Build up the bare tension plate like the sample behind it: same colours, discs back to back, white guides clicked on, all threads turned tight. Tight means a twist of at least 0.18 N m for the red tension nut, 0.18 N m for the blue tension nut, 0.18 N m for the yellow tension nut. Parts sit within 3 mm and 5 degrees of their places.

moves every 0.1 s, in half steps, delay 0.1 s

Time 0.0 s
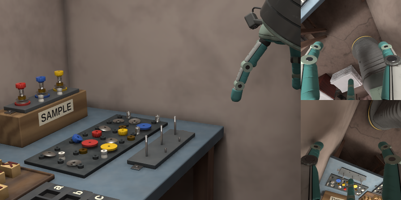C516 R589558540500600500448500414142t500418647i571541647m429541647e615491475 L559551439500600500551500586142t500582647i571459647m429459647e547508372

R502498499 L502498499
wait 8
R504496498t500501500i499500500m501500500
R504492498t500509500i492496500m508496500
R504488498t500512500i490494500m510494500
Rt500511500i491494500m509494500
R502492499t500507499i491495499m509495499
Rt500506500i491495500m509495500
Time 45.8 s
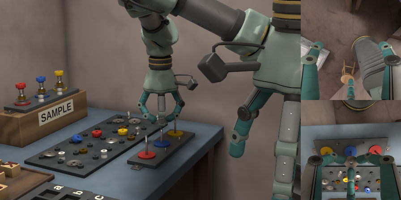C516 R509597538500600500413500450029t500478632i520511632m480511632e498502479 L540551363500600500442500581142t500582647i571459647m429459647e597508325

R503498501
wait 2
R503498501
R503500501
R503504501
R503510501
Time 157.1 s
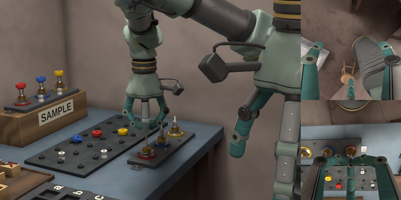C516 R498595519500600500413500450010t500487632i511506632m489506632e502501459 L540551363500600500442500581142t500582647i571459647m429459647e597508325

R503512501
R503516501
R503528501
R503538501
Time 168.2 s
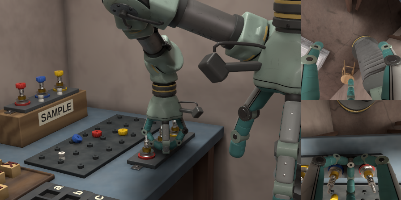C516 R510611525500600500413500450016t500484632i514507632m486508632e495508473 L540551363500600500442500581142t500582647i571459647m429459647e597508325

Rt500498500m498501500
R503496501t500499501i501501501m499501501
R503482501t500499501
R503464501
R502434499501506502500
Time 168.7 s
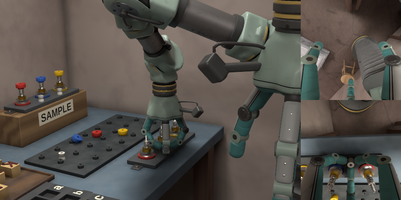C516 R511611525500600500413500450021t500481632i516509633m484509632e495508473 L540551363500600500442500581142t500582647i571459647m429459647e597508325

R497412499500512500500
R473414496500524500500
R443430492500536500500
R415456489500544500500e503520446
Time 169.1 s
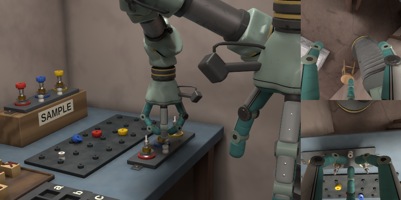C516 R509600525500600500411500455022t500481633i516509633m484509633e500501468 L540551363500600500442500581142t500582647i571459647m429459647e597508325

R396476488500548500500
R389490487500550500500
R387496488500550500500
R386496487500550500500
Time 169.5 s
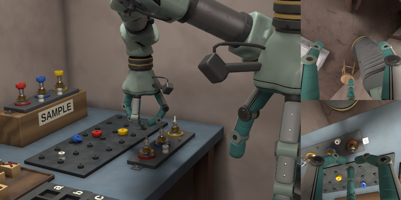C516 R492594523500600501402500482022t500481633i516509633m484509633e498508459 L540551363500600500442500581142t500582647i571459647m429459647e597508325

R386496487499550503500e479560486
R386496487499550503500e480558493
R387496488499550503500e479558502
R387496488501550502500e477562508
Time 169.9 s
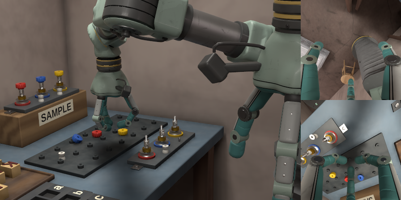C516 R475594521500600501400500506022t500481633i516509633m484509633e496515457 L540551363500600500442500581142t500582647i571459647m429459647e597508325

R386496487500548500500
R386500487501548502500
R393508487501548502500
R420522491499540503500
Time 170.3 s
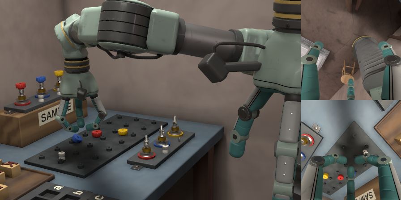C516 R454594519501600501406500535022t500481633i516509633m484509633e491527461 L540551363500600500442500581142t500582647i571459647m429459647e597508325

R451534493499528503500
R478530496499516503500
R492520498
R500508500
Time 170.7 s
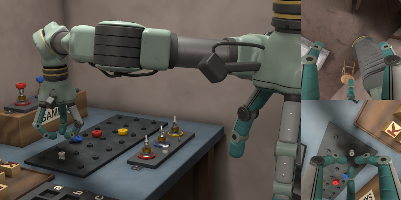C516 R446599518500600501413500549022t500481633i516509633m484509633e489534463 L540551363500600500442500581142t500582647i571459647m429459647e597508325

hold
R503498501500500500500
hold
hold
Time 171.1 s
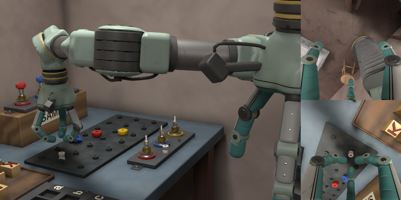C516 R445600518500600500413500550022t500481633i516509633m484509633e489535463 L540551363500600500442500581142t500582647i571459647m429459647e597508325

hold
R502508499
R503520501
R503540501e496528502
R503554501
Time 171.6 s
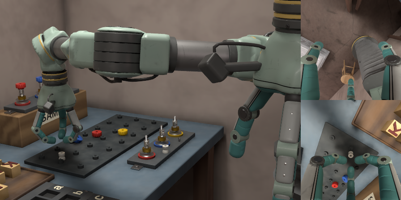C516 R445602518500600500413500550022t500481633i516509633m484509633e489536463 L540551363500600500442500581142t500582647i571459647m429459647e597508325

R502554499
R503544501
R504526500
hold
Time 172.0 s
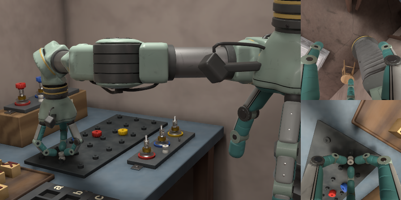C516 R445610518500600501413500550022t500481633i516509633m484509633e489541464 L540551363500600500442500581142t500582647i571459647m429459647e597508325

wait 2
R502496499
hold
Rt500504500i496498500m504498500
Rt500505500i495498500m504497500
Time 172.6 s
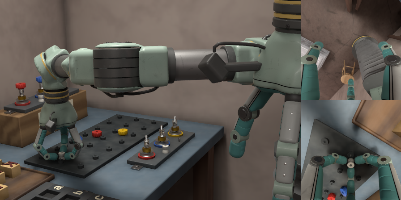C516 R445612518500600500413500550021t500481633i516509633m484509633e489543464 L540551363500600500442500581142t500582647i571459647m429459647e597508325

Rt500505500i495497500m504497500
Rt500504500i495497500m504497500
Rt500502498i496497497m504498497
Rt500508494i488493490m513493490
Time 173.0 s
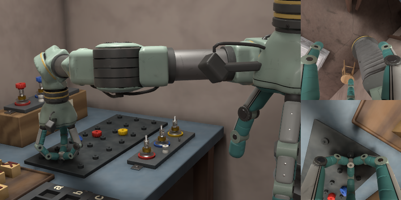C516 R445612518500600501413500550012t500486633i512507634m488507633e489543464 L540551363500600500442500581142t500582647i571459647m429459647e597508325

Rt500514488i481489481m520489481
Rt500516488i479488480m521488480
hold
R503484501
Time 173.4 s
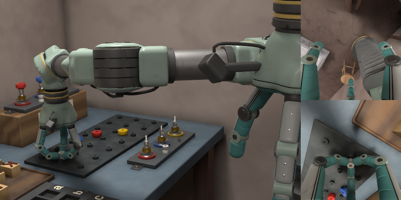C516 R445612518500600500413500550010t500487632i511506632m489507632e489543464 L540551363500600500442500581142t500582647i571459647m429459647e597508325

R503468501m520487481
R504440500500492500500
R512416501500482500500
R534400509500470500500
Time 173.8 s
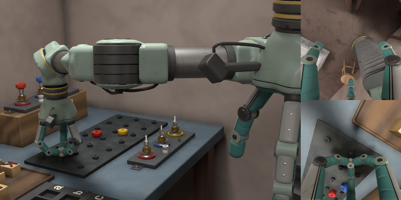C516 R445607518500600501412500548010t500487632i511506632m489507632e489537463 L540551363500600500442500581142t500582647i571459647m429459647e597508325

R562402519500460500500e519400492
R596428530500454500500
R618460538500450500500
R632486542500450500500
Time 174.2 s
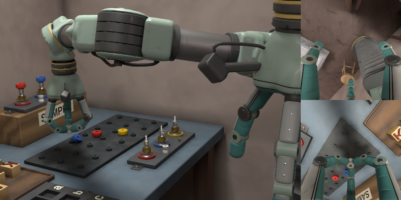C516 R455593522499600501404499529010t500487632i511506632m489507632e492522462 L540551363500600500442500581142t500582647i571459647m429459647e597508325

R636498542499450498500e519436510
R639502543499450498500e519436522
R640504545501450497500e519434535
R640504545502450499500
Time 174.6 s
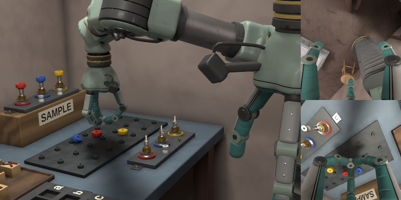C516 R473593528499600500400499505010t500487632i511506632m489507632e494514464 L540551363500600500442500581142t500582647i571459647m429459647e597508325

R642502544502448499500
R639502543500448500500
R639504543499448498500
R639508543499450498500e529442591
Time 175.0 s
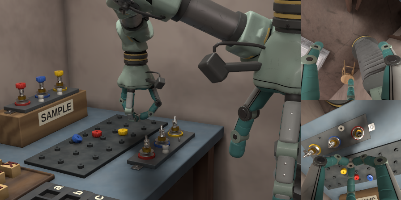C516 R495594535499600500403499477010t500487632i511506632m489507632e498503473 L540551363500600500442500581142t500582647i571459647m429459647e597508325

R634518541501454497500e531452599
R606540532502466499500e518476592
R572560520e499510578
R540562510
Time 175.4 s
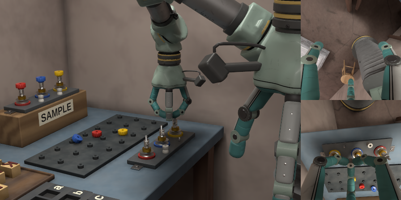C516 R517598542499600500412499452010t500487632i511506632m489507632e503495492 L540551363500600500442500581142t500582647i571459647m429459647e597508325

R518550504
R507532501
R504518500500500500500
hold
